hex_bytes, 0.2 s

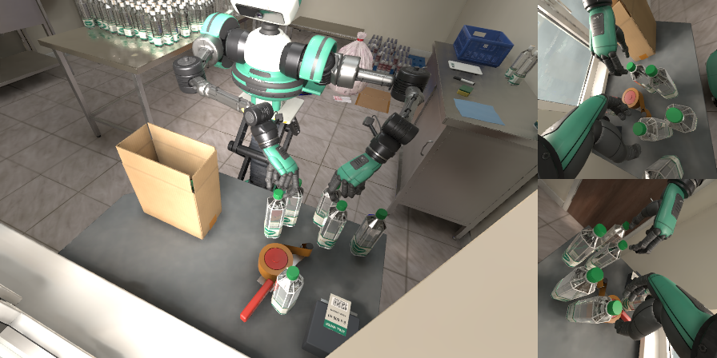R 75 550 499, -13 96 -23, 87 0 -50, 44, tips 15 17 124, 24 77 125, 6 75 126, -10 40 66, -21 39 60. L 267 531 476, 17 98 -10, 96 -14 23, 54, tips 15 -12 124, 24 -81 125, 6 -81 126, -10 -40 66, -21 -39 59. Base. Camera 792, 6 72 70, 100 -8 0

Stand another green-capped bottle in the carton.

8848148C67F27FD7BABF480183E8018007AE8018007A98018008008008008008008008008008008008006E3800800800800800800800800800800800800800800800800800800
